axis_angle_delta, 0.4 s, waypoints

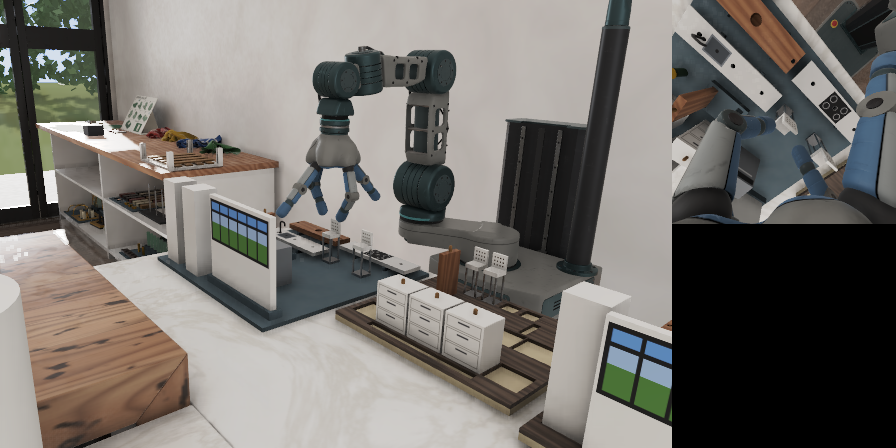R 435 -136 120, 0 -1 -100, 0 100 -1, 37, tips 0 -28 157, 124 0 138, 0 28 158, -124 0 138. Base. Camera 1131 688 404, -63 -73 -28, -76 65 3

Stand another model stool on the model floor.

position: 0.0 0.0 -4.5; rotation: 1.00 -0.07 0.00 0.5; gripper: 3.6; thumb: 0.0 0.0 0.0; index: -0.1 0.0 0.0; middle: 0.0 0.0 0.0; ring: 0.0 0.0 0.0
base: 0.0 0.0 0.0
